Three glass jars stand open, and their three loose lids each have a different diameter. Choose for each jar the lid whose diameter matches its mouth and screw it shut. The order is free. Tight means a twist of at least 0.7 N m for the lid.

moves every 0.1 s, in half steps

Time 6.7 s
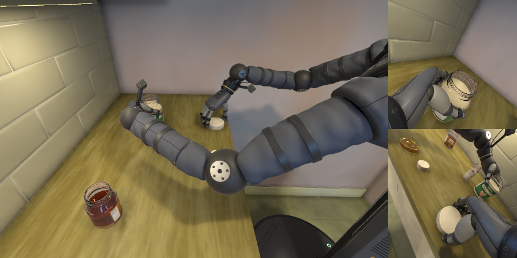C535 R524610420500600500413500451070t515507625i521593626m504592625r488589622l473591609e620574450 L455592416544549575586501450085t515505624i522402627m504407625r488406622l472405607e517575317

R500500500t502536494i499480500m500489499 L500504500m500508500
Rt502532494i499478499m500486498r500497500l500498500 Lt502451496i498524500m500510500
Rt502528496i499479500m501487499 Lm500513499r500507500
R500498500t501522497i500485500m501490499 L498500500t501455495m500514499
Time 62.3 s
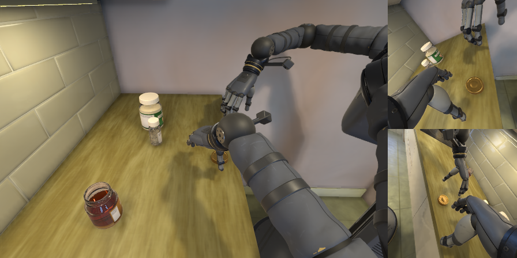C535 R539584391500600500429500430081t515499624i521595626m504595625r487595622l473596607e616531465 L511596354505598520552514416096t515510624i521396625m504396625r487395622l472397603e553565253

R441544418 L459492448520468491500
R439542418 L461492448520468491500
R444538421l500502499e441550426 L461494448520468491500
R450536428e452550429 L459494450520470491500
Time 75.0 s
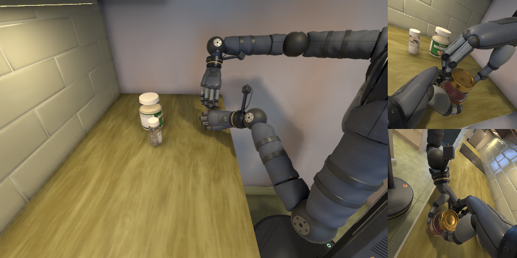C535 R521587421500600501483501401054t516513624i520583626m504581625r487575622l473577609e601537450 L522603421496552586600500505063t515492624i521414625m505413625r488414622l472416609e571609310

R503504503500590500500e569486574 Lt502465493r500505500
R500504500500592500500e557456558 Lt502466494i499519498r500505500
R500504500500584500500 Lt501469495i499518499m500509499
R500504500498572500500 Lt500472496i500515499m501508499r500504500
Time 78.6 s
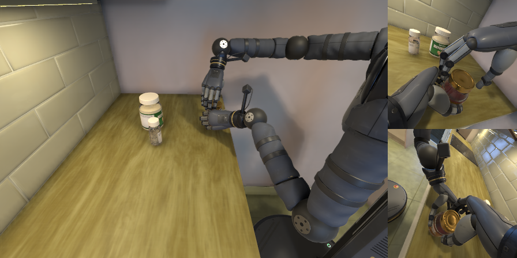C535 R522588421501600500468500405073t515502624i521591625m504591625r487591622l473591609e603540451 L522603421496552585600500505063t514492624i521414625m504414625r487415622l472417609e571608309

R500498502500480502500i501495500m500495500r500495500l500496500
Rt500505500i501495500m500495500r500495500l499501499
R500500502500502500500t500505500i500495500m500495500r500495500l499503498
R498500500502504500500t500505500i500495500m500495500r500495500l499503498
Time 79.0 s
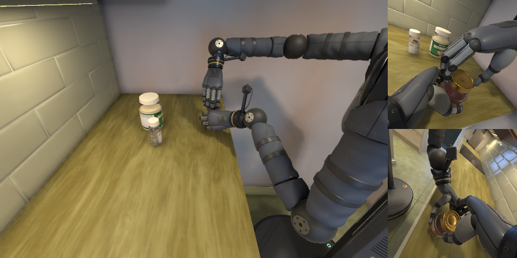C535 R523588422500600500483499401060t515509624i521584625m504584625r487584622l474583611e601539449 L522603421496552585600500505063t514492624i521414625m504414625r487415622l472417609e571609309

R498500500502520500500t500504500i500501500m500501500r500495500l499508498
R500502500502556500500t500505500i500498500m500499500
R500502502500584500500t501522497i499489499m500494499l499506498e561494566 Lt501474496
R502500501499590502500t503536491i499478497m500488498l500501500
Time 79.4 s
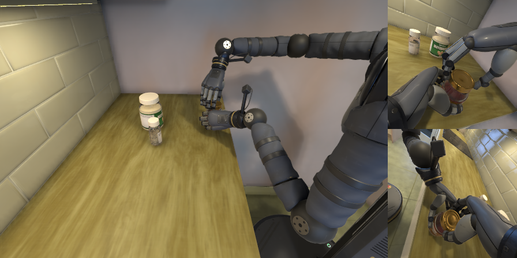C535 R522588421501600501457501410056t515512624i521584625m504584625r488579622l473589609e609539458 L522603421496552586600500505063t515492624i521414625m504414625r487415622l472417609e571609309

R502500500499588502500t503542487i499475495m500486497l500498501 Lt502469495i500516499m500508499r500504500
R499502496498582500500t503541487i499472495m500484497r500499500l500497501 Lt503456489i500524497m500512499r500506500
R497502497498576500500t503541487m500483497r500497500l500499500 Lt503454488i499525497
R497502497500574500500e503490503 Lt503453487i499526496m501514498l500501500
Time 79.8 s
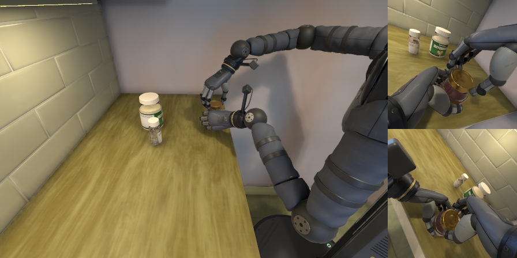C535 R523589421500600500409500458052t515516624i521583625m504583625r488577622l473586610e616531465 L522603421496552585600500505062t515491624i521414625m504413625r487415622l472417609e571609309

R498502499500578498500t503541486e499534496
R498504500498584500500e489542488
R496504501500592500500
R496504501500596500500
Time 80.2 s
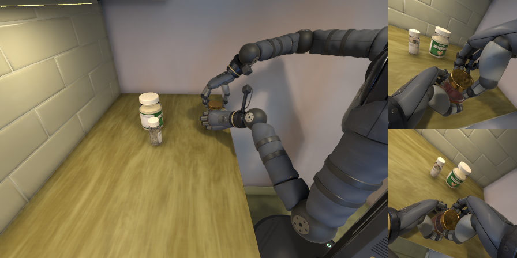C535 R522589421500600500401500517052t515516624i521583625m504583626r488576622l473585610e613536462 L522603421496552585600500505062t515491624i522414625m504413625r487415622l472418609e571609310

R496504501500584500500
R497504503502568500500
R499504504501558498500
R501504506500556498500t511542486m500484496r500493499
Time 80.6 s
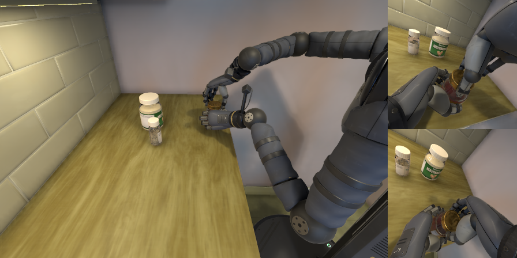C535 R522589420499600500420499560052t508515624i522581626m505583626r487577622l473585610e605538455 L522602421496552586600500504062t513491624i522414625m505413625r487414622l472418609e571609309

R502506508500558498500
R502506508501558498500t518543486i497477495e465502457 Lt507453487
R503506505501540496500t522544486i497479495
R506508507499520496500t525545486i496481496 Lt511453487m499514498r500507499
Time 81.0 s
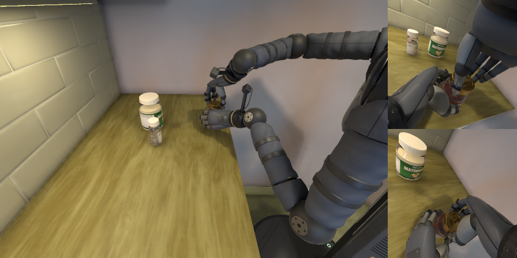C535 R521588420498600501446498584050t500515622i524576625m507582625r487578622l473585610e600538448 L522602421498552586600500502062t509491624i523415626m505413625r488412622l472418609e570608309

Rt527545485
R506506509499510496500t528546485 Lt513453487i497525496
hold
Rt519539490i497485497m498487497r500493498l499503499 Lt515453487m499515497r499508500
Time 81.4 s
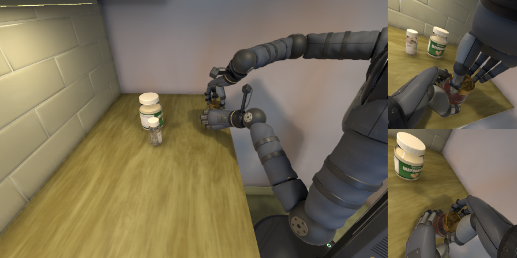C535 R521588420498600501447498585050t505514623i523577625m507582625r487578622l473585610e600538448 L522602421499552586600500501062t509491624i523415626m505413626r488412621l472418609e569608308

Rt508515499i498494499m499495499r500497500l500501500
Rt499499500i500501500m500501500r500501500 L496508501t513462492i497521497m499512498r499506500
R506504509t500498500i500502500m500502500r500502500l500502499 Lt504485499i499508500m499504500r500502500
R506500507t502497500i499503500m500503500r500503500l500503499 Lt497500499i501499500m500499500r500498500l500499500
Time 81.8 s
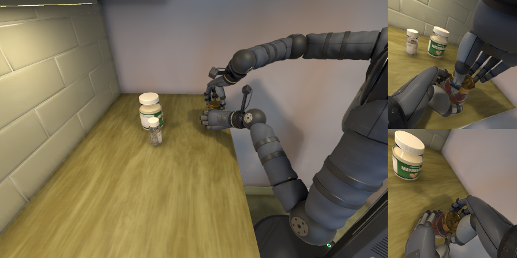C535 R521589420498600501448499585054t503513623i525579625m507584625r487579622l473585610e600538448 L522602421498552586600501502062t514492624i522415626m505414625r488414621l472418609e570608308

Rt501496500i499503500m500503500r500505500l500505499 Lt495501499i501498500m501497500r501496500l500498500
R502498501t505488500i498510500m499510500r500510500l499513495 Lt496500500m501498500
R502496500t508484500i498517500m498517500r500517499l499516493 Lt503494501i498501500m499501500r499503500l500498500
R500494500t508488501i497516500m498513500r500513499l499514494 Lt506483500i498507500m499504500r499507500
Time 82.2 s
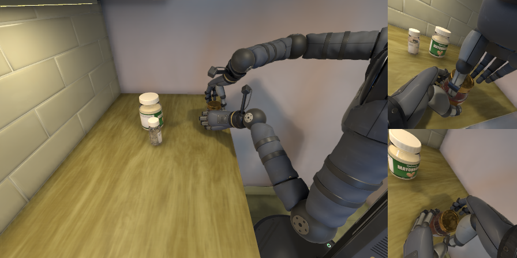C535 R522588421500600500450500587077t508501623i523590626m506595626r487591622l473596606e599538448 L521603421496552585600500505067t511493624i523412626m505411625r488411621l472416609e571609309

R500486500t506495501i498507500m498505500 L502500500t506469496i498515499m499508499
R501476498t505497501i499500500m499497500r500501500l500502499 Lt505456489i499523497m500512498r500505500
R501458498t504498500m499496500l500498501 Lr500505500
R500446498t502500500l500496502e496458501 Lt502463492i499520498m500510499
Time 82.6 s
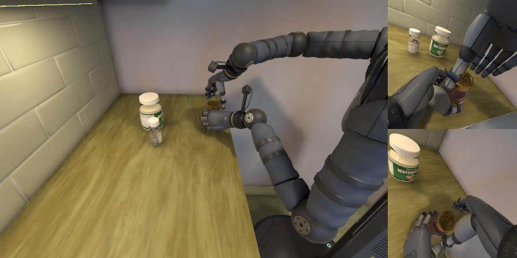C535 R522583421500600500451500587087t515496625i521597626m504598626r487598622l472602603e599536448 L522603421496552586600500505062t515490624i522414625m504413625r487414622l472415609e571609309

R500448500t500501500l500496502e496446501 Lt501469494i499516499m500508499
R500458500l500496502e496458501 Lt499477497i499511500m500506500r501503500
R500476500e500478500 Lt499483498i499508500m500504500r501502500
Rl500499501 Lt498487499i499506500m500503500
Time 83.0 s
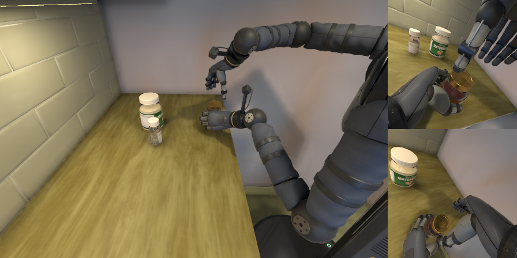C535 R522574421500600500451500587086t515497625i521597626m504597625r487597622l472598606e599527448 L522603421496552585600500505063t514491624i522413625m504412625r488414622l472415609e571609310

Rl500499501 Lt498490499i500504500m500502500r500501500
Rl501500500 Li500505500m500503500
R500500500l501500500 Lt500483499i500508500m500504500r500502500
Rl500501500 Lt501475497i499512500m500506500r500503500
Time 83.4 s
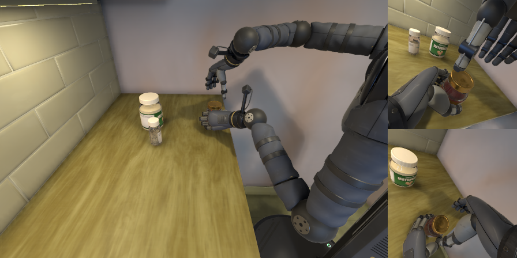C535 R522574421500600500451500587085t515497625i521597626m504597625r487597622l473598606e599527448 L522603421496552585600500505064t512492624i522413625m504412625r488413622l472415609e571609310

Lt502470495i499515499m500508499r500504500
R500496500500494500500 L500490498
R500492500500488500500 L497480497t501472496i499514499
R500486500500478500500 L491468490t501474496i499513499m501507499
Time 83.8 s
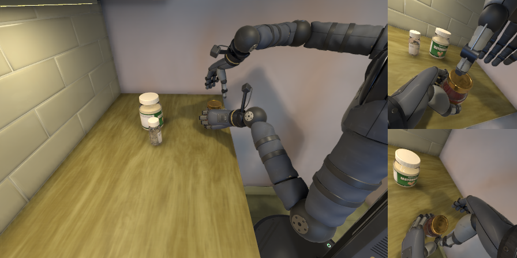C535 R522573421500600500447500585085t515497625i521597626m504597625r487597622l473596606e600527449 L521602421496552585600500505063t511491624i522414625m504412625r487413622l472415609e571609310

R500480500500470500500 L487462479500498500500t503478498i500510500r501503500
R502476500500466500500 L473464457500494502500t503481498i500508500m501506499
R502474500500464500500 L461476440500492502500t504483499i500507500m500505500r501503500e479490456
R501474498500462500500 L451488423500490500500t503484499r500502500e479484439
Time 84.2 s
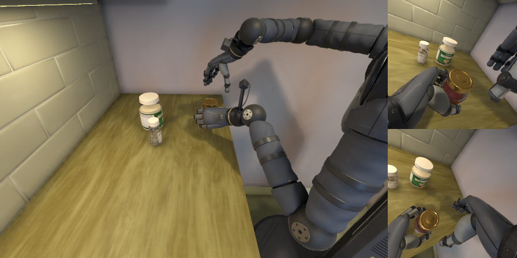C535 R522568421500600500426500567085t515497625i521597626m504597625r487597622l473596606e604525454 L514595411492552585600500509063t511491624i522414625m504412625r488413622l472415609e567607305

R500474498500462500500 L443494417500488500500t503482499i499508500e486480433
R502474500500462500500 L442496413500488500500t503477498i499511500m500507500r500503500e491476430
R502474500498462500500 L442498413500488500500t504475497i500512500m501507499e493474430
R502476500498462500500 L442496413500488500500t504473496i500514499m501508499e494472433
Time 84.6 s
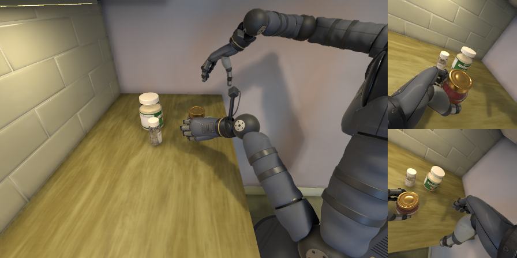C535 R522563421500600500410500543085t515497625i521597626m504597625r487597622l473596606e608523458 L501595392485552584598500518063t511491624i522413626m504412626r487413622l472415609e565602290

R502476500500462500500 L442498413500486500500t504472496r501504500e495470435
R502474500500462500500 L442498413500486500500
R500474500500462500500 L442498413500488500500t504474496
R500474500500462500500 L442498415500488502500t504475497i499512500e501466446
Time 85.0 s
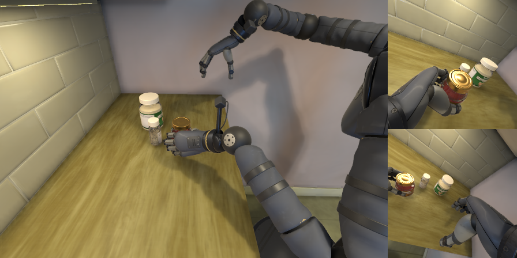C535 R521557421500600500401500516085t515497625i521597626m504597625r487597622l473596606e612522461 L488595374477552583596499527063t511491624i522414625m505412625r488413622l472415609e564596277

R502476501500462500500 L442498415500488502500t504476497m500507499r500503500e500466451
R502476501498464500500 L440498414500486500500t504478497i499511499e502466456
R502478500498466500500 L440496414500486500500e501468461
R502482500500474502500 L442498415498488500500t504477497e500468465
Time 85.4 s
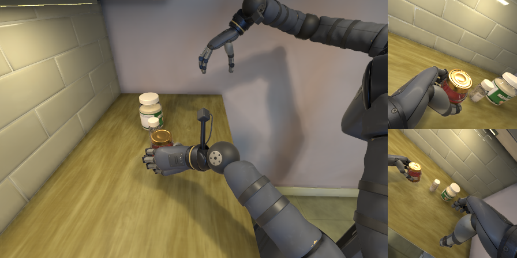C535 R522553421500600500400500490085t515497625i521597626m504597625r487597622l473596606e614523463 L475595355470551580593500536063t512491624i521414625m504412625r487413622l472415609e565588267

R502488500500482502500 L442498415498488500500e498468467
R502492500500490500500 L442496413500488500500t503480498i500510500m500506499e497468470
L442496413500486500500t503481498i500509500e495470472
L442498415500486500500t503482499m501505500e494472477
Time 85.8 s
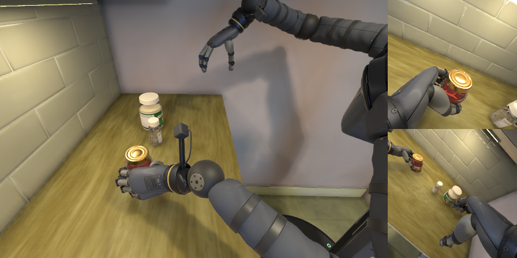C535 R522551421500600500401500484085t515497625i521597626m504597625r487597622l473596606e614523463 L462595337463552577590499544063t512491624i522413625m504412625r487413622l472415609e564581260

L442498415500488500500t503483499e491472480
L445500417498488500500t503482498e489472482
L448502422499488502500t503478497i500511500m500507499e488476484
L458508436500490502500t503476497i500512500e490484492
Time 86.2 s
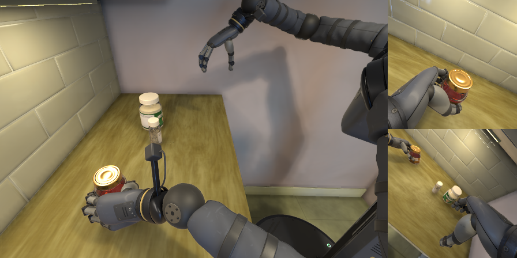C535 R522551421500600500401500484085t515497625i521597626m504597625r487597622l473596606e614523463 L450596319456552574586500551063t512491624i522413625m504412625r487413622l472415609e561575256

L470520452500492500500e491494498
L483524473t503477497
L493526489i499512500
L500518498500498500500
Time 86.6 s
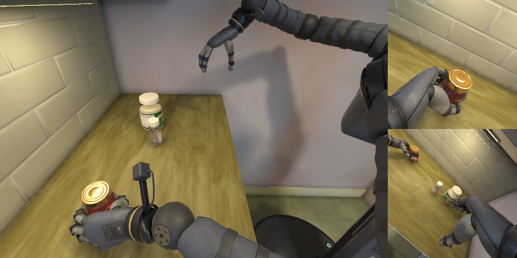C535 R522551421500600500401500484085t515497625i521597626m504597625r487597622l473596606e614523463 L446602314455552573585500553063t511490624i522413625m504412625r487413622l472415609e560575256

L502514500t503482499i499509500m500506500
L502506500498500500500t501493500i500504500m500502500r500501500
L502502500499502502500t499501500i501500500m500499500r500499500l500499500
R500500500 L502502500500500500500t499502500i500498500m500498500r500497500l500498500
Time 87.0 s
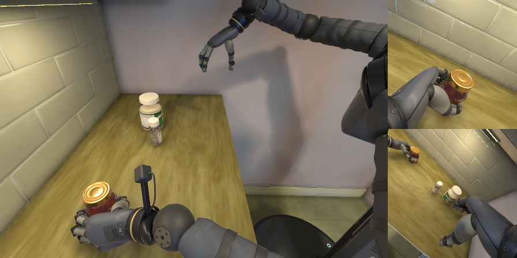C535 R522551421500600500401500484085t515497625i521597626m504597625r487597622l473596606e614523463 L446603314454551572585501553066t512493624i522412625m504411625r487412622l472415609e561576257

Lt499502500i500497500m500496500r500496500l500497500
Lt499503500i500496500m500496500r500495500
Lt501512500i500489500m500489500r500489500l500488496
Lt502516499i499488500m500486500r500486500l500485494
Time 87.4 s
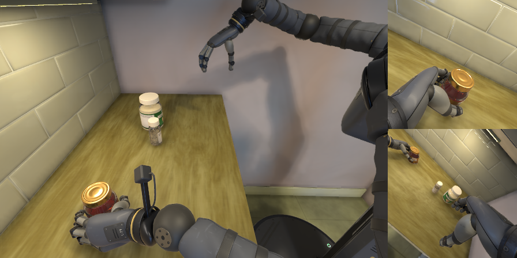C535 R522551421500600500401500484085t515497625i521597626m504597625r487597622l473596606e614523463 L446603314454552572585500553083t512501625i522403626m504402626r487403622l472406607e561576257

Lt503513499i499493500m500491500r500491500
Li499496499r500496500
hold
hold
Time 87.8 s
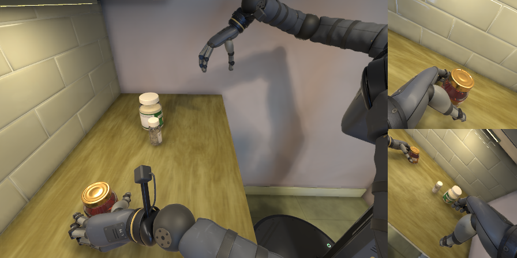C535 R522551421500600500401500484085t515497625i521597626m504597625r487597622l473596606e614523463 L446603314454552572585500553096t515510623i521396625m504396625r487396622l472397603e561576257

hold
L500500502
hold
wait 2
L506492492
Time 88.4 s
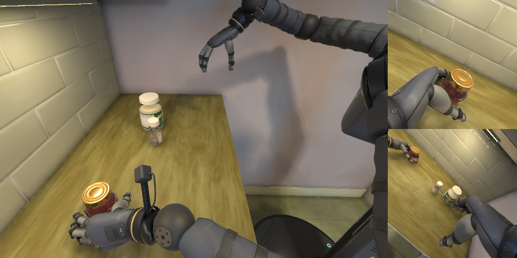C535 R522551421500600500401500484085t515497625i521597626m504597625r487597622l473596606e614523463 L446603315454552572585500553096t515510623i521396625m504396625r487396622l472397603e561577257

L510484483
L516474473
L523466466
L526460461
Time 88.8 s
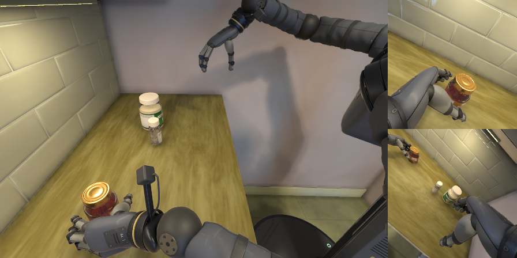C535 R522551421500600500401500484085t515497625i521597626m504597625r487597622l473596606e614523463 L449598309454552572584500554096t515510623i521396625m504396625r487396622l472397603e564572252

L527456460
L526448461
L524440463e529464476
L521436468e530482487
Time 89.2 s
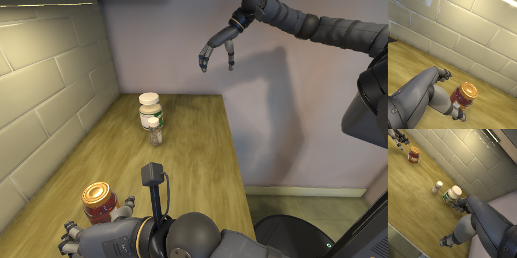C535 R522551421500600500401500484085t515497625i521597626m504597625r487597622l473596606e614523463 L455587301454552572584500554096t515510623i521396625m504396625r487396622l472397603e571563246

L518436473e526498496
L513448478e518506500
L509462486e511512503
L505480495e503512505
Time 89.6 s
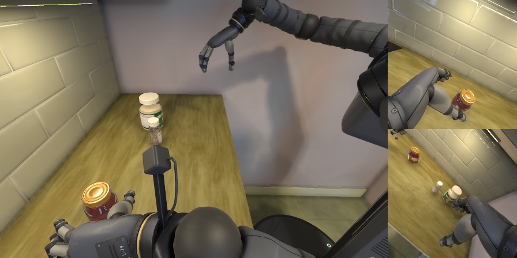C535 R522551421500600500401500484085t515497625i521597626m504597625r487597622l473596606e614523463 L458576296454552572584500553096t515510623i521396625m504396625r487396622l472397603e575564246

hold
hold
L500500498
hold
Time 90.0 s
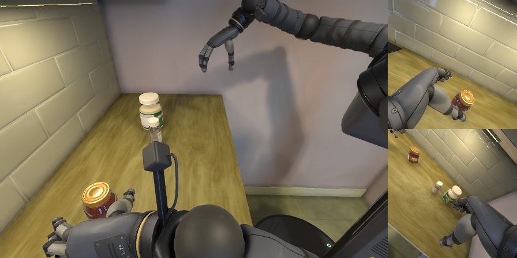C535 R522551421500600500401500484085t515497625i521597626m504597625r487597622l473596606e614523463 L458575296454552572585500553096t515510623i521396625m504396625r487396622l472397603e575565246

hold
hold
hold
hold
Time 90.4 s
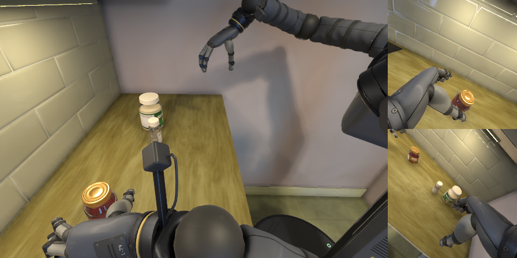C535 R522551421500600500401500484085t515497625i521597626m504597625r487597622l473596606e614523463 L458575296454552572585500553096t515510623i521396625m504396625r487396622l472397603e575565246

hold
hold
hold
hold
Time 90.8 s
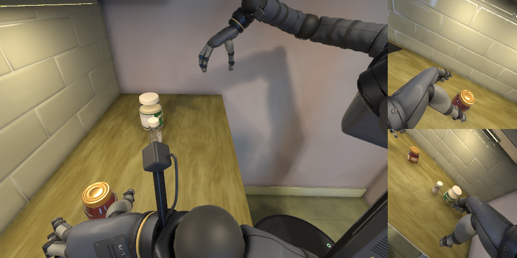C535 R522551421500600500401500484085t515497625i521597626m504597625r487597622l473596606e614523463 L458575296454552572585500553096t515510623i521396625m504396625r487396622l472397603e575565246

done
